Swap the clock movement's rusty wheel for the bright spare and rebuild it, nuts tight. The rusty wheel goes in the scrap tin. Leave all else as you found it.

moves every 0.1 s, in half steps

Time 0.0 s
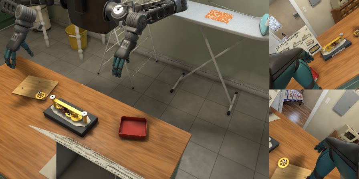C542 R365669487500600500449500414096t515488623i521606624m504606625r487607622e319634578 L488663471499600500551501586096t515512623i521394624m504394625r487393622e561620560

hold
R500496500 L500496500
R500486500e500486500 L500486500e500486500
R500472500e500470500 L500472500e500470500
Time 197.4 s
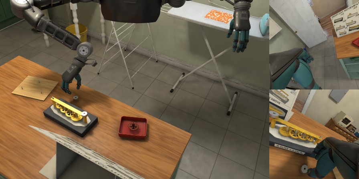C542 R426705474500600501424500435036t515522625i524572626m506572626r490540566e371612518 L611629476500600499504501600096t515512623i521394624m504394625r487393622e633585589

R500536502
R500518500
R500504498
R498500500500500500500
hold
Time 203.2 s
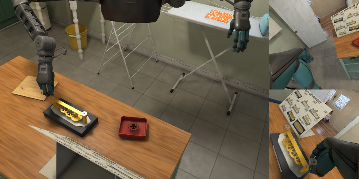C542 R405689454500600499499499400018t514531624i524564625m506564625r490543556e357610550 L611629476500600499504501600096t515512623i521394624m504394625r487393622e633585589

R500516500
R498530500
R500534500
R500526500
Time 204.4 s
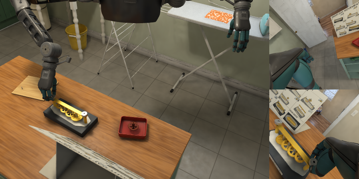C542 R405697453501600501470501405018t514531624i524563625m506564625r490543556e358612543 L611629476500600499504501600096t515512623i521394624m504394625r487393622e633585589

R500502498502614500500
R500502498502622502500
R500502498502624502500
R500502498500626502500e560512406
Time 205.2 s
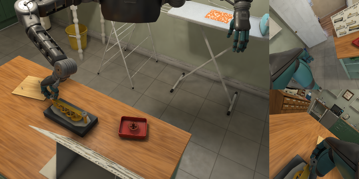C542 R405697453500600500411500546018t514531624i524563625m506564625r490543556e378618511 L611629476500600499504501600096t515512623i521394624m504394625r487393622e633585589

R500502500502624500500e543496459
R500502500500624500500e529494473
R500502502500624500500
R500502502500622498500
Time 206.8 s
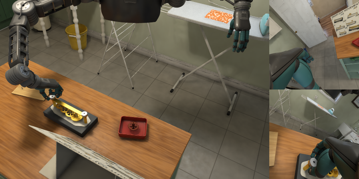C542 R405697453500600501583499556027t515526624i524568625m506568624r490543556e373622518 L611629476500600499504501600096t515512623i521394624m504394625r487393622e633585589

R498500500500468500500i500501501m500501501r500499505
R500500500498436500500r500499505
R502500498498406500500r500499506
R502500498500388500500t501499500m500501500r500499505
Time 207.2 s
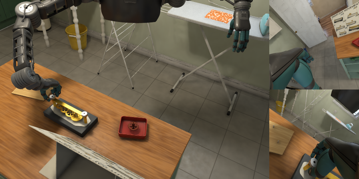C542 R405698453501600500545500589030t514525624i524569626m506569625r490540564e378622512 L611629476500600499504501600096t515512623i521394624m504394625r487393622e633585589

R502498498500378502500
R500498498500376502500
R500498500500376502500r500500501
R500498500500378502500
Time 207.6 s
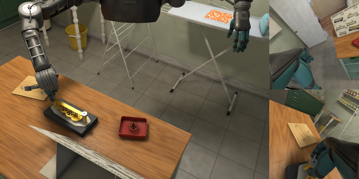C542 R405697453501600500461500592031t515524624i524569626m506570625r490540566e384620506 L611629476500600499504501600096t515512623i521394624m504394625r487393622e633585589

R502500500500378502500
R500500502500378502500
R500500502500378500500e469466526
R500500502500378500500
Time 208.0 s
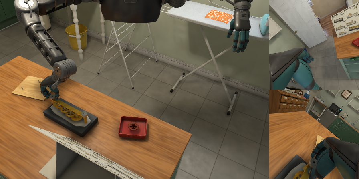C542 R405697453501600500404500529031t515524624i524569626m506570625r490540566e379614509 L611629476499600499504501600096t515512623i521394624m504394625r487393622e633585589

R500500500500378500500
R500500502500378500500
R500500502500378500500
R498500502500378500500
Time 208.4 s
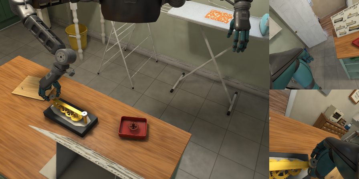C542 R405697453500600501416501445031t515524624i524569626m506570625r490540566e369610522 L611629476499600499504501600096t515512623i521394624m504394625r487393622e633585589

R500500502500378498500
R498500502498382498500t500504501i500494500m500495500
R496498500498396498500e467512591
R496498500498416498500t500504500i500494500m500495500
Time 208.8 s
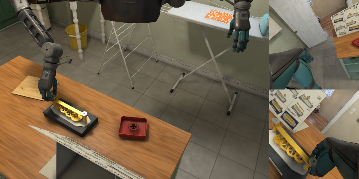C542 R405697454500600501481501402024t515527625i524566626m506566625r490540566e359611541 L611629476499600499504501600096t515512623i521394624m504394625r487393622e633585589

R496498498498448498500t500501499i499497499m500499499
R498500500498482498500t500505499i499496499m500498499r500500499
R498502500500524498500t500511497i499493498m500495498r500500497
R498502500500562500500t501512497i499493498
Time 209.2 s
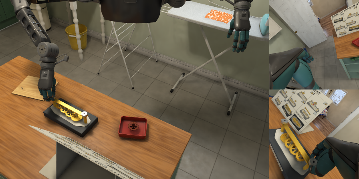C542 R405697454500600501484501401019t515530624i524564626m506565625r490540564e358612545 L611629476500600499504501600096t515512623i521394624m504394625r487393622e633585589

R500502500500594500500m500495498r500500497
R500500498500612500500t502512497i498492498m500494498r500500497
R500500498500620500500t502514496i498491497m500493498r500500497
R500500498502622500500t502516495i498490497r500500497
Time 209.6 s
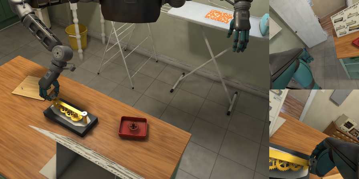C542 R405697453501600500419501442018t515530624i524563625m506563625r490540560e364613530 L611629476500600500504500600096t515512623i521394624m504394625r487393622e633585589

R500500500502624500500t502517495r500501497e560512406
R500500498502624502500
R498500498502622502500r500501498e559514429
R498500500502622500500
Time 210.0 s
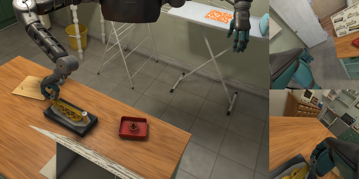C542 R405697453500600500403500524018t515530624i524563625m506563625r490542557e376616513 L611629476500600500504500600096t515512623i521394624m504394625r487393622e633585589

R498500500502622500500e546516455
R498502500502622500500m499493497r500501499e541504463
R498500500500622500500
R498500500500622500500
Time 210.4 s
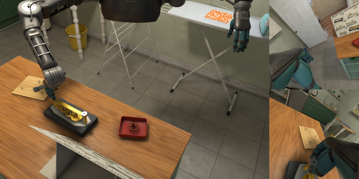C542 R405697453500600500456500590018t515530624i524563625m506563624r490543556e383618506 L611629476500600499504501600096t515512623i521394624m504394625r487393622e633584589

R498502500500622500500
R498500500500622500500e486514514
R498500500500622500500
R498500500500618500500
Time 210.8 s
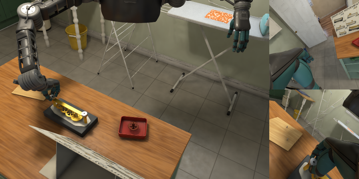C542 R405697453500600501540499592018t515530624i524563625m505563624r490543556e381622508 L611629476500600499504501600096t515512623i521394624m504394625r487393622e633585589

R498500500500604498500t503518494
R498500500498584498500t503513496i499493498m500495498
R498500500498552500500t501504499i500498499m500498499
R500500500498522500500t500499500i500501500m500501500
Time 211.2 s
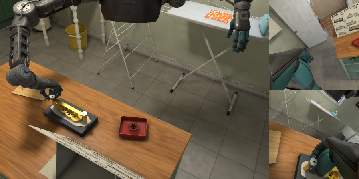C542 R405697453500600501579500561019t515530624i524564625m505564625r490543556e374623516 L611629476500600499504501600096t515512623i521394624m504394625r487393622e633585589

R500500500t500497500i500503500m500503500
Rt500495500i500505500m500505500
hold
Rm500502500r500499503
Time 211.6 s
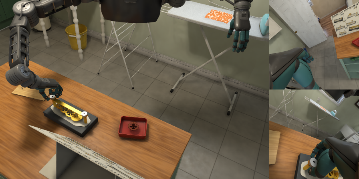C542 R405697453500600500580500560029t515525624i524569625m505569625r490543556e373623517 L611629476500600499504501600096t515512623i521394624m504394625r487393622e633585589

R500500500500494500500i499501500r500499505
R500500500500468500500m501501500r500499505
R500500498500438500500i500501500r500499505
R502500498500408500500r500499505
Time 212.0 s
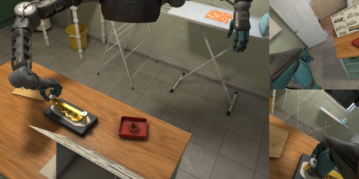C542 R404697453501600500559499581030t515524624i524570625m506570625r490541563e376623514 L611629476500600499504501600096t515512623i521394624m504394625r487393622e633585589

R502500498500390502500
R502500498500382502500
R500500500500380502500
R500500500500378500500
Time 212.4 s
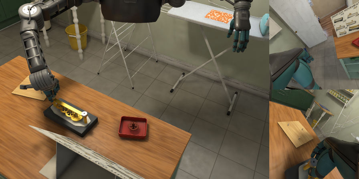C542 R405697453501600500479500598031t515524624i524570625m506570625r490540566e383622506 L611629476500600499504501600096t515512623i521394624m504394625r487393622e633585589

R500500500500378500500
R502500500500380502500
R500500502500380502500e478468515
R500500502500380500500
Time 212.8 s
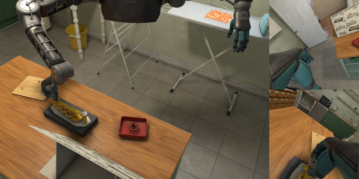C542 R405698453500600500412500547031t515524624i524570625m506570625r490540566e381617508 L611629476500600499504501600096t515512623i521394624m504394625r487393622e633585589

R500500502500380500500
R500500502500382500500
R500500502500382500500
R500500500500380500500
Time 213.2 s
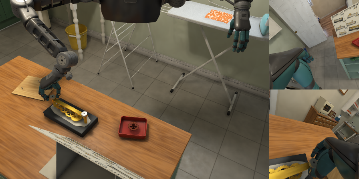C542 R405698453500600501406500465031t515524624i524570625m506570625r490540566e371612518 L611629476499600499504501600096t515512623i521394624m504394625r487393622e633585589

R500500502498380500500e445486592
R498500502498380498500
R498500502500384498500t500504500i500495500m500496500
R498500500500398498500
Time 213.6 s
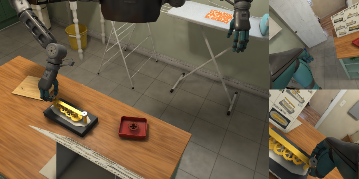C542 R405698454500600501464501407026t515526624i524567625m506568625r490540566e361610537 L611629476499600499504501600096t515512623i521394624m504394625r487393622e633585589

R496498498498416498500t500504500i500495500m500496500
R496498498498448498500t500503501i500495500m500496501
R496500500498482498500t500503501m500501501
R498500500500524500500t501503499i499497499m500499499
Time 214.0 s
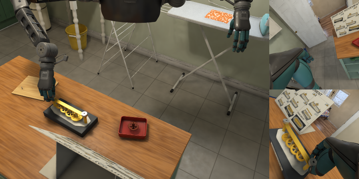C542 R405697453500600501492501400022t515529625i525564626m506566626r490540566e358611545 L611629476500600499504501600096t515512623i521394624m504394625r487393622e633585589

R500502500500562500500t501510497i498495498m500496498r500500498
R500502498500592500500t502513495i498492497m500494497r500500497
R500500498500612500500t502510497i499493498m500496499r500500497
R500500498500620500500t502512496i499493498m499496499r500500497
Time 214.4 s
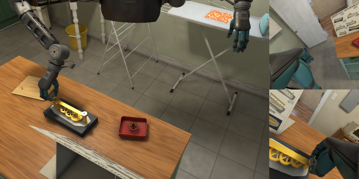C542 R405698453501600500432501427019t514530624i524564625m507564624r490541563e362612534 L611629476500600500504500600096t515512623i521394624m504394625r487393622e633585589

R500500498500622502500t502514496i499492498m499495499r500500497
R498500498502620502500t503516495m500494498r500500497e559512408
R498500498502620502500m500495498r500500497e560506419
R498498498502622500500t503518495i498491498m500494498r500501497
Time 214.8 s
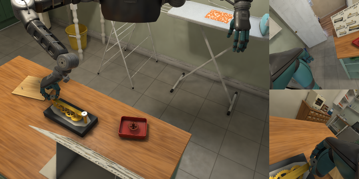C542 R405698453500600499400500503018t514530624i524563625m506563624r490541559e373614516 L611629476500600500504500600096t515512623i521394624m504394625r487393622e633585589

R498500498502622500500
R498500498502622500500
R498500500502622500500t505518495i498491497r500501499e539516464
R498500500502622498500
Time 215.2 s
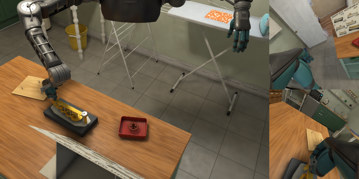C542 R405698453500600500437500578018t513530624i524562626m506563625r490542557e382618507 L611629476500600499504501600096t515512623i521394624m504394625r487393622e633585589

R498500500500620498500
R498500500500620500500
R498500500500622500500t505517495i499491497r500501499
R498500500500622498500
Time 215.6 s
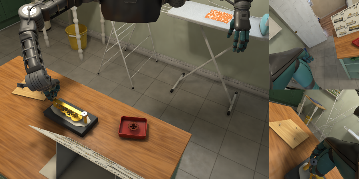C542 R405698453499600500518500598018t514530624i524563626m506563625r490543556e383623507 L611629476500600499504501600096t515512623i521394624m504394625r487393622e633585589

R498500500500618498500t504516495
R498500500500604498500i498492497m500495498e456500545
R498500500500586498500t503512497i498494498m500496499
R498500500498552498500t501504499i499498499m500499499
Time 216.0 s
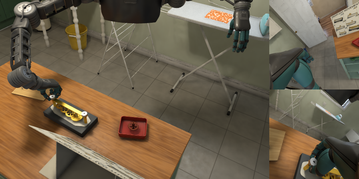C542 R405698453500600502576499565018t514530624i524563625m506564625r490543556e375624515 L611629476500600499504501600096t515512623i521394624m504394625r487393622e633586589

R498500500498522500500t500499500i500501500m500501500
Rt501497500i501503500m500503500
Rt501495500i501505500m500505500
Rt501494500i500507500m500506500r500498504
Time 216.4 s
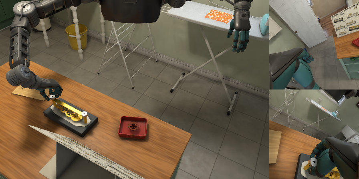C542 R404698453500600501578500562027t514526624i525567625m506568625r490543556e374624517 L611629476500600499504501600096t515512623i521394624m504394625r487393622e633586589

Rt501497500i499504500m500503500r500497506
R500500498500496498500r500498508
R500500498500470498500
R502500498500438500500r500500504
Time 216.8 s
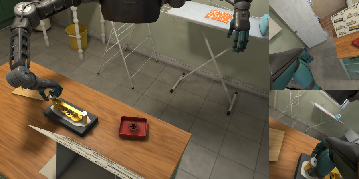C542 R404698453501600501569499572032t515524624i524570625m506570625r490541564e375624515 L611629476500600499504501600096t515512623i521394624m504394625r487393622e633586589

R504500498498408500500
R502500500500390500500
R500498500500382502500
R502498500500380502500e525478473
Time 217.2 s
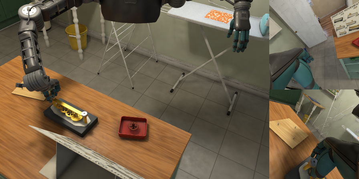C542 R405698453501600500499500600032t515524624i524570625m506570625r490540566e383623507 L611629476500600499504501600096t515512623i521394624m504394625r487393622e633586589

R502498500500380502500
R500500500500380500500
R500500500500380500500
R500500500500382500500
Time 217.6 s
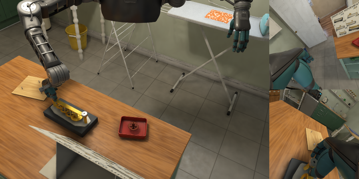C542 R405698453501600500424500565032t515524624i524570625m506570625r490540566e382618507 L611629476500600499504501600096t515512623i521394624m504394625r487393622e633585589

R502500502500382502500
R502500502500382500500
R500500502500382500500e452470551
R498500502500382500500
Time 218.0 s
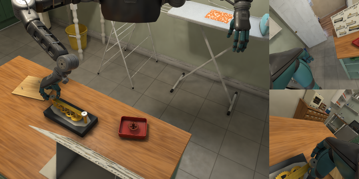C542 R405698453500600501401500486032t515524624i524570625m506570625r490540566e374613514 L611629476499600499504501600096t515512623i521394624m504394625r487393622e633585589

R500500502500382500500
R500500502500382500500
R498500502498382498500
R498500502498384498500t500505500i500495500m500496500
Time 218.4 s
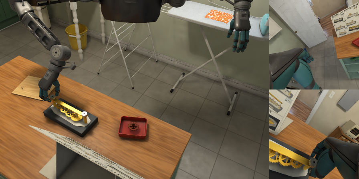C542 R405698453500600501445501417031t515524624i524570625m506570625r490540566e363610531 L611629476499600499504501600096t515512623i521394624m504394625r487393622e633585589

R496498500498398498500
R496498498498418498500i500495500m500496500
R496498498498450498500t500504500i500495500m500496500
Rt500501500i500498500m500498500
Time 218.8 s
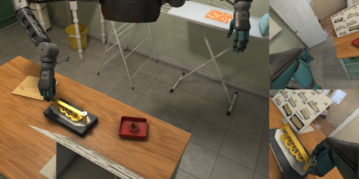C542 R405697453500600500492500400022t515528625i524565626m506565625r490540566e358611545 L611629476500600499504501600096t515512623i521394624m504394625r487393622e633585589

R498500500500524500500t500506498i499497499m500498499
R498502500500562500500t501513496i499494498m500495498r500500497
R500502498500592500500t501518494i498491497m500493497
R500500498500610500500t502516495r500500497
